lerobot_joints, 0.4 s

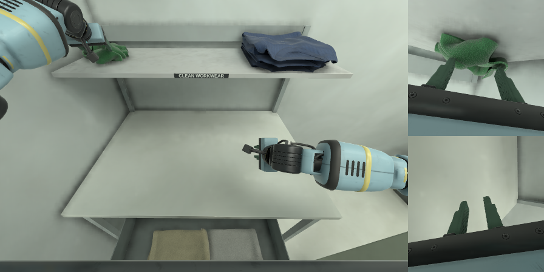R joints 90 51 -96 119 28 -68 -6, 531 -218 960, 71 1 -70, 70 -1 71, 28. L joints 121 28 -94 36 69 -54 -149, 789 415 1276, 80 24 -56, -29 96 0, 72. Torso joints 487. Base. Head 0 43. Camera 136 0 1416, 73 0 -68, 0 -100 0
{"right_j1.pos": 90.5, "right_j2.pos": 51.3, "right_j3.pos": -95.9, "right_j4.pos": 119.3, "right_j5.pos": 27.8, "right_j6.pos": -68.0, "right_j7.pos": -6.1, "right_grip.pos": 25, "left_j1.pos": 121.2, "left_j2.pos": 27.8, "left_j3.pos": -93.8, "left_j4.pos": 36.4, "left_j5.pos": 69.2, "left_j6.pos": -53.7, "left_j7.pos": -148.5, "left_grip.pos": 65, "t1.pos": 487.3, "forward.pos": 0.0, "left.pos": 0.0, "turn_left.pos": 0.0, "pan.pos": 0.0, "tilt.pos": 42.9}

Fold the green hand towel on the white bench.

{"right_j1.pos": 90.5, "right_j2.pos": 51.3, "right_j3.pos": -95.9, "right_j4.pos": 119.3, "right_j5.pos": 27.8, "right_j6.pos": -68.0, "right_j7.pos": -6.1, "right_grip.pos": 25, "left_j1.pos": 120.8, "left_j2.pos": 27.5, "left_j3.pos": -93.7, "left_j4.pos": 35.4, "left_j5.pos": 69.3, "left_j6.pos": -53.2, "left_j7.pos": -149.1, "left_grip.pos": 65, "t1.pos": 487.3, "forward.pos": 0.0, "left.pos": 0.0, "turn_left.pos": 0.0, "pan.pos": 0.0, "tilt.pos": 42.9}
